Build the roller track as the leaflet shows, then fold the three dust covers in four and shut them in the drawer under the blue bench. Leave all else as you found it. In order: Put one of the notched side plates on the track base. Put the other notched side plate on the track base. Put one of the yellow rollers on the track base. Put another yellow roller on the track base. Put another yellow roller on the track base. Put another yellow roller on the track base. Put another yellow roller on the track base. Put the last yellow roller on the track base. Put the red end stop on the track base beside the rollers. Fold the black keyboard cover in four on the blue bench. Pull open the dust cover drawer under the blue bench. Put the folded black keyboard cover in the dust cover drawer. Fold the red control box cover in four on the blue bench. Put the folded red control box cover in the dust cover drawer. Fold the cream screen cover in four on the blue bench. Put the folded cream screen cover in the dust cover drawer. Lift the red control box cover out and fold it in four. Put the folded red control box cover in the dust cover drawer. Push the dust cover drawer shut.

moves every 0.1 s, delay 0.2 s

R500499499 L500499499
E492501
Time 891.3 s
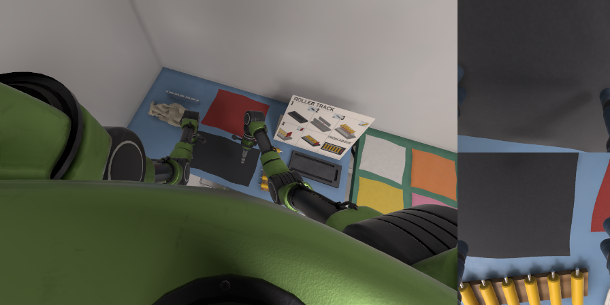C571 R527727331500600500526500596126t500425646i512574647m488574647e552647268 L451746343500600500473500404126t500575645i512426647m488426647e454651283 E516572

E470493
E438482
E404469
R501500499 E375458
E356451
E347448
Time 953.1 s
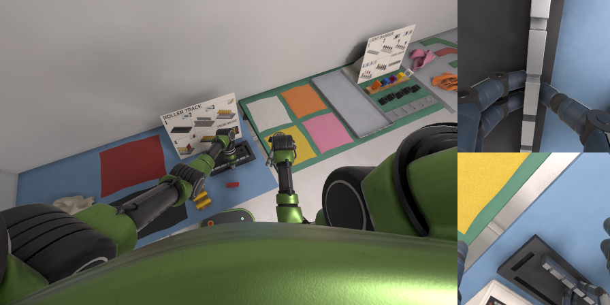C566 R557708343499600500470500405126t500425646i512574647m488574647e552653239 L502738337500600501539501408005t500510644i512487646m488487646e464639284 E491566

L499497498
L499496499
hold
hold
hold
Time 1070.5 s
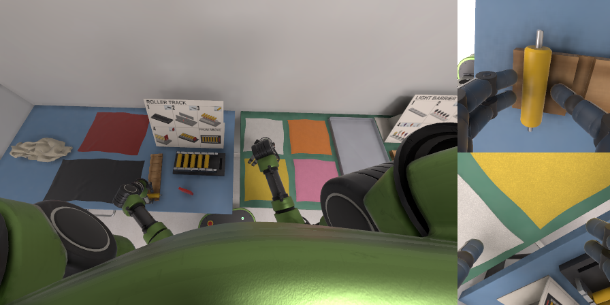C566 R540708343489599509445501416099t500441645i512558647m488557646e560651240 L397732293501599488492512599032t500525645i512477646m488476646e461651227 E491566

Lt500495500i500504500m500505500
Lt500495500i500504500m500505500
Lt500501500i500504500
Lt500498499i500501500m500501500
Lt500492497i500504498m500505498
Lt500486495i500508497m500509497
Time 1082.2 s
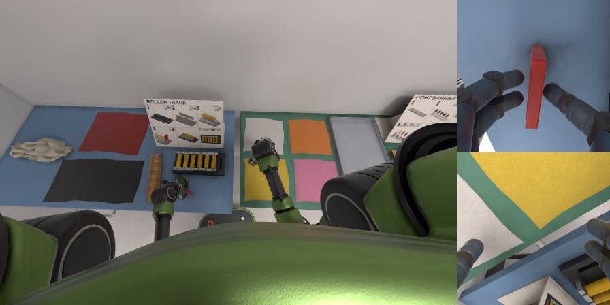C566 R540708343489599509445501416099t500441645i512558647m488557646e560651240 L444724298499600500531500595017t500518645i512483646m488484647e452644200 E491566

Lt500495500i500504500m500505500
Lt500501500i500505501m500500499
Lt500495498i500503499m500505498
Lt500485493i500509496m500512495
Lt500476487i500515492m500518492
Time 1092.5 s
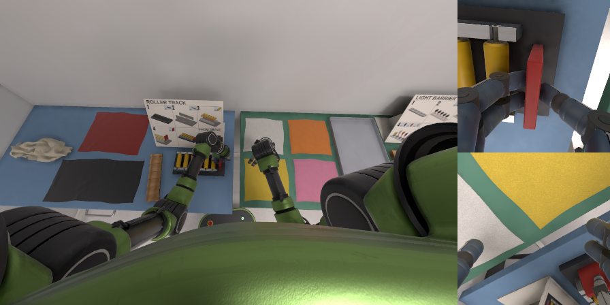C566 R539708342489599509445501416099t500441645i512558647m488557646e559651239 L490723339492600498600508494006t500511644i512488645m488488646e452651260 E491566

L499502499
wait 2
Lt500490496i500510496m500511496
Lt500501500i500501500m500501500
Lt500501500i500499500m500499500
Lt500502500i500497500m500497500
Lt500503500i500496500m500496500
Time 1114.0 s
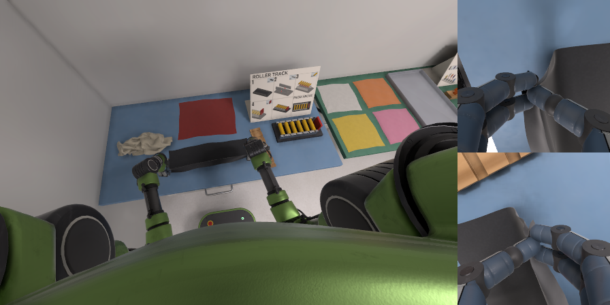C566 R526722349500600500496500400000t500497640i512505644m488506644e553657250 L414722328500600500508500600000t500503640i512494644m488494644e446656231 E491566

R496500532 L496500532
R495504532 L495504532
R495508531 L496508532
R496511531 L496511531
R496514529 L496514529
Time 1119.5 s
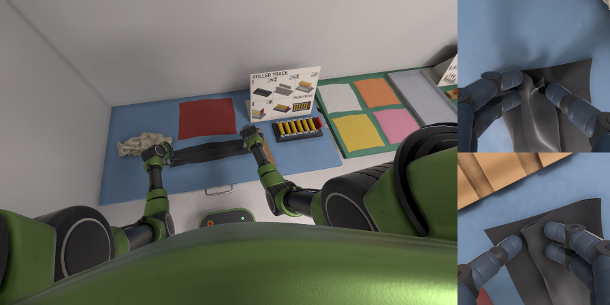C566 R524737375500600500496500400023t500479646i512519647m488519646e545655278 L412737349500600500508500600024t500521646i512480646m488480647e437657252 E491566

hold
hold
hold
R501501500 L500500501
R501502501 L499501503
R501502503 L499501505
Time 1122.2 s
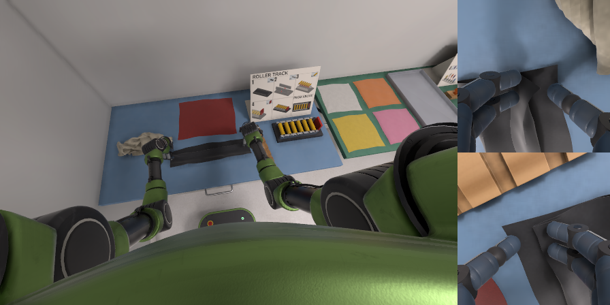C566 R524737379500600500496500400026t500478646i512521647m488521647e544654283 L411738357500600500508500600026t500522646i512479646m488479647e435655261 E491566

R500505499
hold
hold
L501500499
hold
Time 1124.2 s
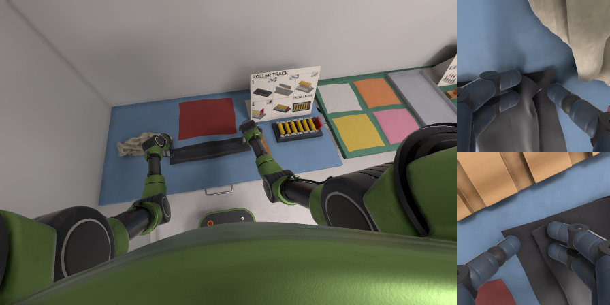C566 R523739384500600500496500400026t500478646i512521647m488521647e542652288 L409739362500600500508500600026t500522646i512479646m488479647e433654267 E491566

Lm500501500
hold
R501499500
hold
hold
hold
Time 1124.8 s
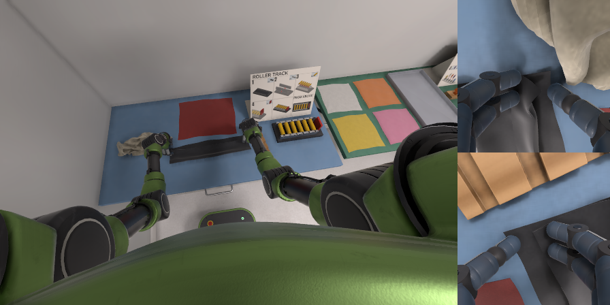C566 R523739386500600500496500400026t500478646i512521647m488521647e542651291 L408739364500600500508500600026t500522646i512479646m488479647e432653269 E491566

R500495499 L500495499
R500490498 L501491498
R501487494 L502487494
R502487489t500501500m500499500 L503487490t500499500m500501500
R503489483 L505489484i500501500
R503491479 L506491479
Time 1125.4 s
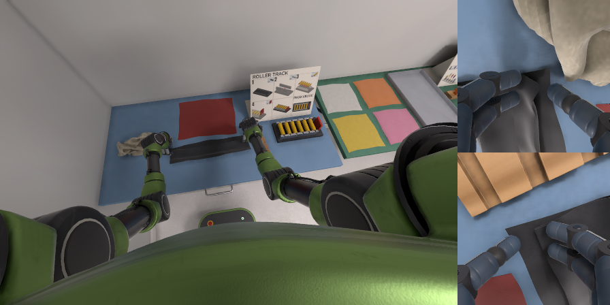C566 R523737386500600500496500400026t500478646i512521647m488521647e542651289 L409737364500600500508500600026t500522646i512479646m488480647e432653268 E491566

R504494475 L507495476
R504497473 L508498474
R504500472 L508501474
R504502473 L507502475
R504505478 L505504481
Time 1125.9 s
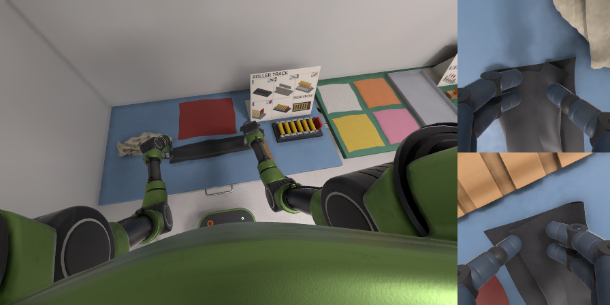C566 R525734378500600500496500400024t500479646i512521647m488520647e544654280 L411734356500600500508500600024t500521645i512480646m488480647e435655259 E491566

R503507485 L504506486
R501509491 L502509492
R501510496 L501510496
R500509498 L500509498
R500507499 L500507499
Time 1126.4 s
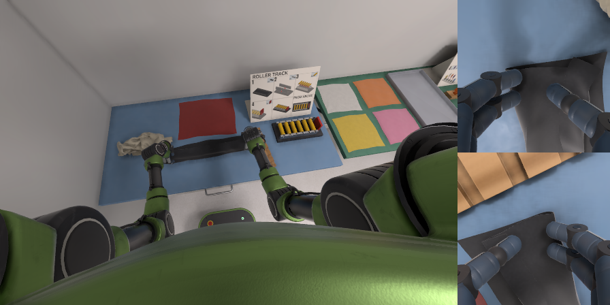C566 R526736371500600500496500400024t500479646i512521647m488520647e546656274 L413737350500600500508500600024t500521645i512480646m488480647e437656253 E491566

R500506499 L500505499
R501505498 L501504499
R501503499 L501503499
hold
hold
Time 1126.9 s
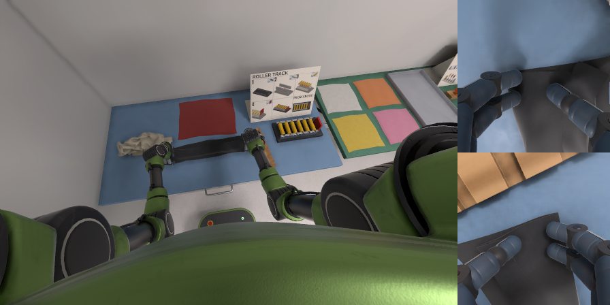C566 R526739371500600500496500400024t500479646i512521647m488520647e546656274 L413739350500600500508500600024t500521645i512480646m488480647e437656254 E491566

Ri500499500 Lm500499500
Li500499500
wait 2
Rt500506498i500496499m500496499 Lt500494498i500505499m500504499
R500501500t500512496i500491497m500491497 L501501500t500487495i500510497m500510497
R500501501t500519492i500485495m500485495 L501501501t500478490i500517494m500518494
R500500502t500524488i500480492m500480492 Lt500475487i500521491m500521491
Ri500484493m500484493 L500499501i500516493m500516493
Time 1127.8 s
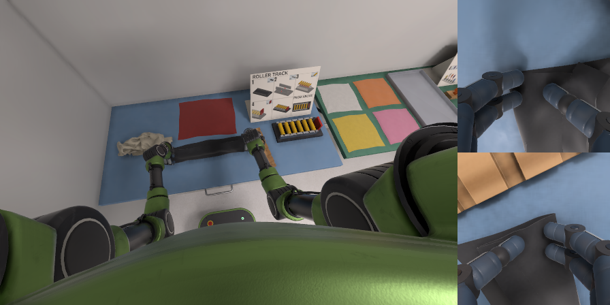C566 R526740371500600500496500400015t500485644i512516646m488517646e546656275 L413740350500600500508500600014t500515643i512484645m488484645e437656254 E491566

R501499501t500513494i500487495m500488496 L500499501t500488495i500512496
R501499501t500512495i500488496 L500500501m500512495
Rt500514493i500486495m500487495 L500500501t500488494i500513495m500513495
R500500502t500516491i500484493m500485493 L500500501t500486493i500514494m500515494
Rt500517490i500484492m500484493 L500500501t500485492i500515493m500515493
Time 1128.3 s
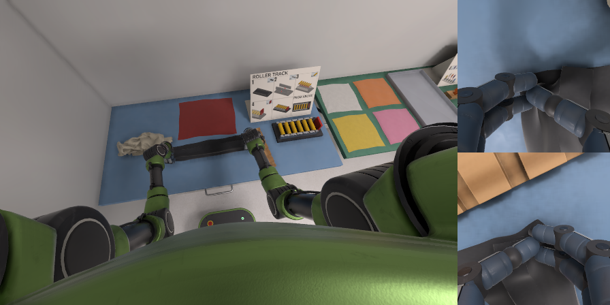C566 R526740372500600500496500400000t500496640i512507643m488507643e546656275 L413740350500600500508500600000t500502639i512494643m488494643e437656255 E491566

R500500502t500518489i500483491m500484492 L501501502t500484491i500515492m500516492
Li500516492
Lt500484490
hold
Lm500516492
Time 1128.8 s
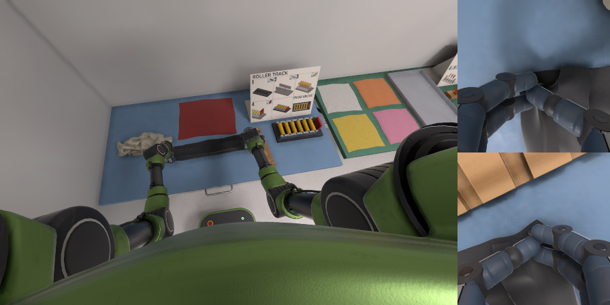C566 R526740373500600500496500400000t500497640i512506644m488505643e545655276 L413740351500600500508500600000t500502639i512494643m488494643e436656256 E491566

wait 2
R500496500 L500497500
R500492500 L500493500
R501487500 L500488499
R501483499m500484492 L500483499i500516492m500516492
R501478498 L499477499
R501473499 L499472499t500483490
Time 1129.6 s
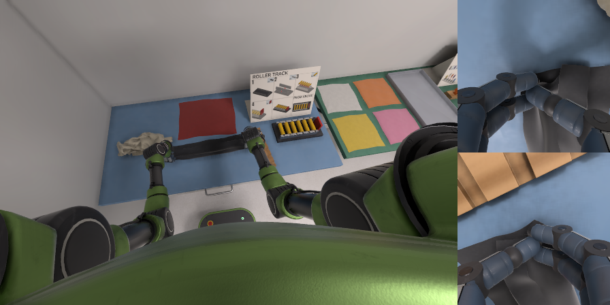C566 R526738373500600500496500400000t500497640i512506644m488505643e546656275 L413738351500600500508500600000t500502639i512495644m488495644e437656255 E491566

R501468499 L499468498
R501465499 L500465499m500516491
R501463499 L500463499i500517491
R501462499 L500462499
R501462500 L500462499
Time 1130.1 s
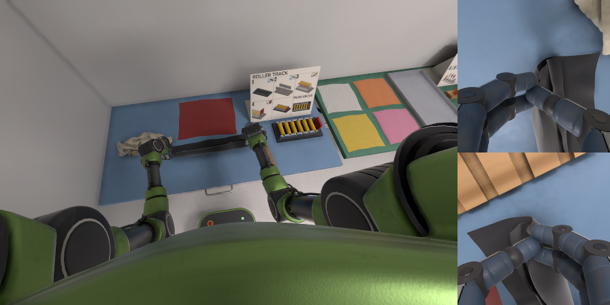C566 R526727373500600500496500400000t500497640i512506644m488505644e546656273 L413727351500600501508499600000t500502640i512495644m488495644e437657252 E491566

R501462500 L499462499
R501462500 L499462499
R501464499 L499464499
R501473499 L500473499
hold
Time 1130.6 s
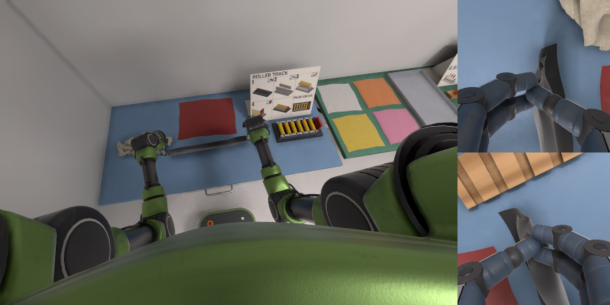C566 R526712373500600500496500400000t500497640i512506644m488505644e547656271 L412712351500600500508500600000t500502640i512495644m488495644e438657251 E491566

hold
hold
hold
hold
hold
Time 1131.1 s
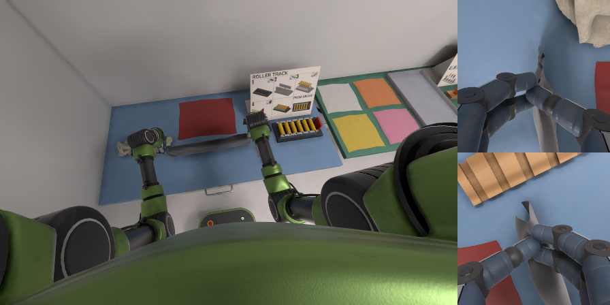C566 R526707373500600500496500400000t500497640i512506644m488505644e547656272 L412707351500600500508500600000t500502640i512495644m488495644e438657251 E491566

hold
hold
hold
hold
hold
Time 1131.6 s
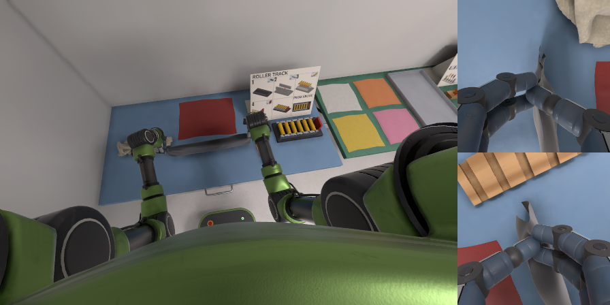C566 R526707373500600500496500400000t500497640i512506644m488505644e547656272 L412707351500600500508500600000t500502640i512495644m488495644e438657251 E491566

R492500507500499500500 L493501492500498500500
R485501514 L487502485500496500500
R478502521500498500500 L482504480500495500500
R476503523500497500500 L480505478500495500500
R475503524 L483506477500495500500
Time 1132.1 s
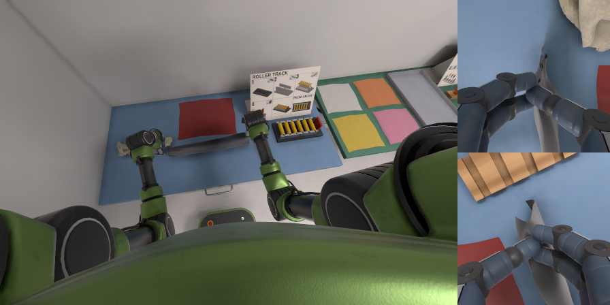C566 R524707375500600500497500400000t500497640i512506644m488505644e546656274 L410708349500600500506500600000t500502640i512495644m488495644e438657250 E491566

R475503524500497500500 L487507476500495500500
R476503523501497500500t500518489 L494508476
R478503520501497500500 L500510475
R484505513 L505512476
R491507503500498500500 L508513476
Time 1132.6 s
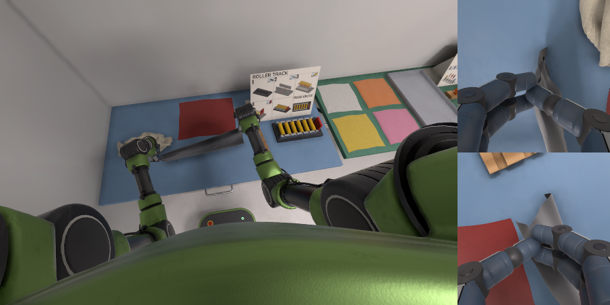C566 R514709385500600500500500400000t500497640i512506644m488505644e542653284 L405710340500600500500500600000t500502640i512495644m488495644e440657244 E491566

R499510492 L510514477
R505512483 L510516477
R509515477 L510517479
R511517475 L510518479
R511519476 L510519480
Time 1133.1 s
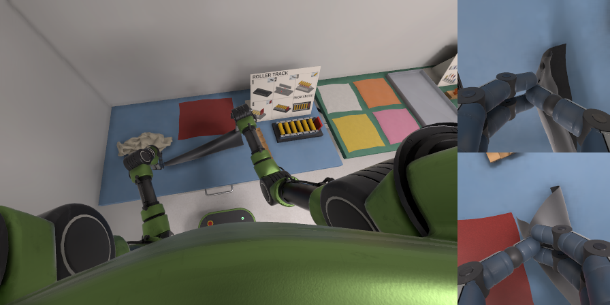C566 R511712384500600500503500400000t500497640i512506644m488505643e540653286 L408716332500600500499500600000t500502640i512495644m488495644e444657236 E491566

R511521477 L509519480
R511522477 L509520480
R510522477 L509519481
R510522477 L509519480
R510522477 L508517481
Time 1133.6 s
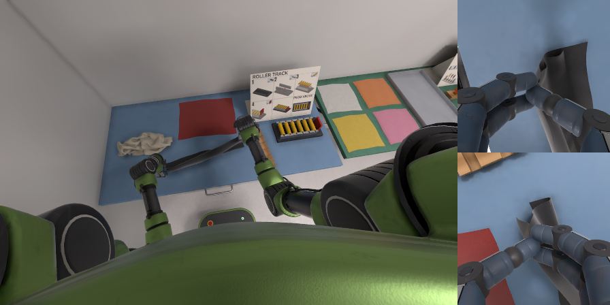C566 R515720376500600500503500400000t500497640i512506644m488505643e543655278 L411724325500600500499500600000t500502640i512495644m488495644e447656229 E491566

R510521478 L508517481
R510520478 L508516482
R510518479 L508515482
R509518479 L508515483
R509517480 L508513484
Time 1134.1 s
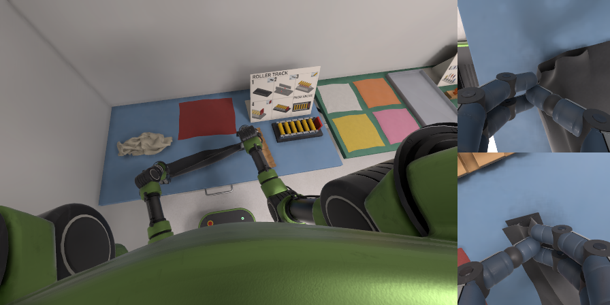C566 R519729367500600500503500400000t500497640i512506644m488505643e546656270 L414731318500600500499500600000t500502640i512495644m488495644e449655224 E491566

R509516481 L508513484
R508514482 L507511484
R508513483 L506510485
R507510484 L506508486
R506508486 L505507488
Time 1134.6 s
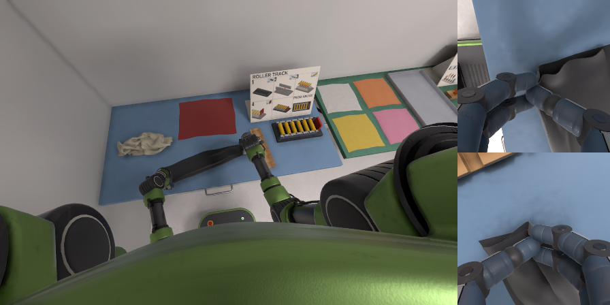C566 R522735360500600500503500400000t500497640i512506644m488505643e548657264 L417736312500600500499500600000t500502640i512495644m488495644e451654220 E491566

R504505490
L502502495
hold
Rt500518489
R501500499
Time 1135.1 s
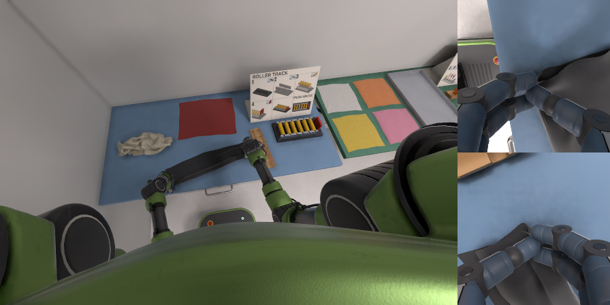C566 R524738356500600500503500400000t500497640i512506644m488504643e550657260 L419738308500600500499500600000t500502640i512495644m488495644e453653217 E491566

hold
Rt500516491i500485493m500486493 Lt500485491i500515492m500515492
R501499498t500513494i500488495m500489495 L501500498t500490495i500511495m500510495
R501500497t500511495i500489496m500491496 L501500498500499500500t500492497i500509496m500509496
R501500497t500507497i500493497m500494497 Lt500496499i500506498m500505498
R501500497t500496502i500501500m500503501 L501499498t500506503i500497501m500497501
R501499497t500489504i500507502m500509502 L502499497500499500500t500513504i500492502m500491502
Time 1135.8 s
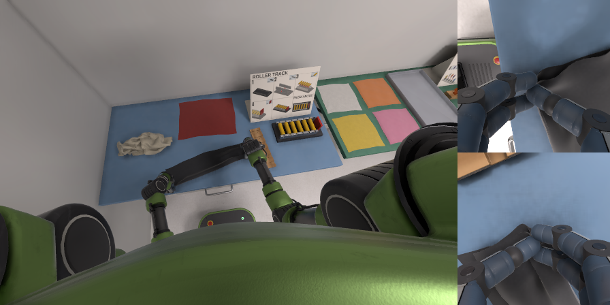C566 R524738356500600500503500400000t500497641i512506645m488505644e550657260 L419738308500600500499500600000t500502640i512494644m488495644e453653217 E491566

R501499496t500486505i500509502m500510503 Lt500514504i500491502m500491502
R502499496t500487503i500509502m500509502 L502500497500499500500t500511503i500491502m500491502
Rt500493501 Li500494501m500494501
R502499497t500496500i500504500m500504500 L501499497500499500500t500504500i500495500m500495500
R501499497t500497500i500504500m500504500 L501499498t500504500i500496500m500495500
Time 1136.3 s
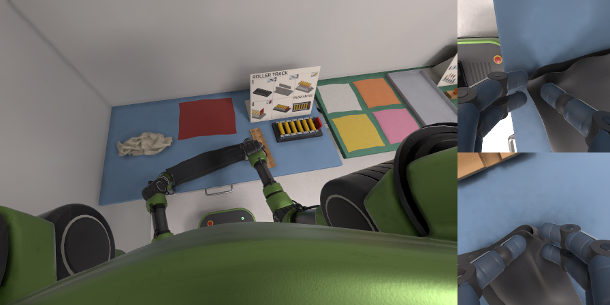C566 R525738355500600500503500400016t500482646i512516647m488515647e550657259 L419738307500600500498500600014t500517645i512485647m488486646e453652216 E491566

R501499496t500497500m500504500 L502499498500499500500t500504500i500496500m500496500
R501499496t500497500i500504500m500504500 L502499498500499500500t500504500i500496500m500496500
R501497497m500503500 L502497499t500503500m500497500
R501495497t500497500i500503500m500503500 L502494500t500503500i500497500m500497500
R501491497 L502490501
